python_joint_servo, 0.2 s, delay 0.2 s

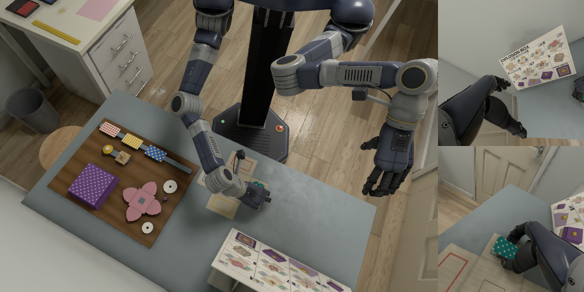R joints 11 57 -53 51 80 -77 -45, 541 9 21, -26 9 -96, 27 96 1, 39, tips 16 20 125, 24 74 126, 7 74 125, -10 41 61, -21 40 55. L joints -33 101 54 83 -68 -102 -43, 556 234 381, 0 0 -100, -100 0 0, 96, tips 15 12 123, 21 -106 124, 4 -106 125, -13 -107 122, -28 -104 102. Torso joints 546. Base. Camera 854 -92 1020, -43 -5 -90, -14 99 1
right.servo_j([0.192, 0.986, -0.932, 0.886, 1.392, -1.336, -0.791])
right.gripper.move(0.039)
right.move_thumb(0.016, 0.020, 0.125)
right.move_index(0.024, 0.074, 0.126)
right.move_middle(0.007, 0.074, 0.125)
right.move_ring(-0.010, 0.041, 0.061)
right.move_little(-0.021, 0.040, 0.055)
left.servo_j([-0.575, 1.768, 0.948, 1.444, -1.185, -1.775, -0.755])
left.gripper.move(0.096)
left.move_thumb(0.015, 0.012, 0.123)
left.move_index(0.021, -0.106, 0.124)
left.move_middle(0.004, -0.106, 0.125)
left.move_ring(-0.013, -0.107, 0.122)
left.move_little(-0.028, -0.104, 0.102)
torso.move(0.546)
base.move(0.000, 0.000, 0.000)

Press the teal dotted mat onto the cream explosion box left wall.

right.servo_j([0.190, 0.981, -0.930, 0.877, 1.392, -1.332, -0.800])
right.gripper.move(0.025)
right.move_thumb(0.015, 0.023, 0.125)
right.move_index(0.024, 0.072, 0.125)
right.move_middle(0.007, 0.071, 0.125)
right.move_little(-0.021, 0.040, 0.056)
